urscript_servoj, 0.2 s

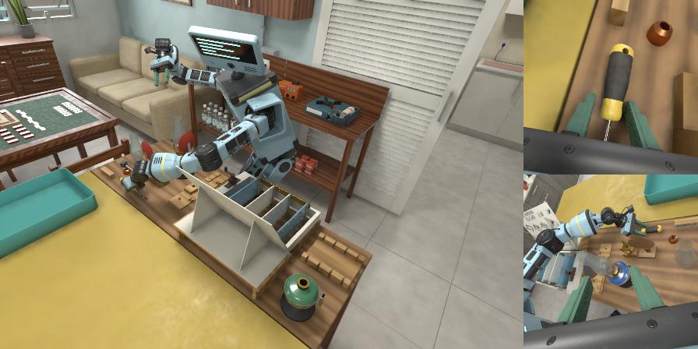R joints 109 40 -41 109 -76 84 27, 469 -103 426, 20 74 -64, 76 -53 -38, 51. L joints 102 30 -98 59 -66 41 -45, 687 165 16, 32 -52 -79, -86 -51 -1, 41. Torso joints 419. Base. Camera 559 1389 942, -33 -73 -59, -93 36 7
servoj([1.8955, 0.7038, -0.7136, 1.9000, -1.3213, 1.4623, 0.4638]) # right
rq_move(136) # right
servoj([1.7800, 0.5279, -1.7027, 1.0323, -1.1595, 0.7075, -0.7778]) # left
rq_move(159) # left
set_torso([0.419])
set_base([0.000, 0.000, 0.0000])

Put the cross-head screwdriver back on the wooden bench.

servoj([1.8964, 0.7043, -0.7125, 1.8990, -1.3201, 1.4630, 0.4630]) # right
rq_move(135) # right
servoj([1.7754, 0.5218, -1.7034, 1.0274, -1.1595, 0.7057, -0.7797]) # left
rq_move(144) # left
set_base([0.000, 0.000, 0.0002])
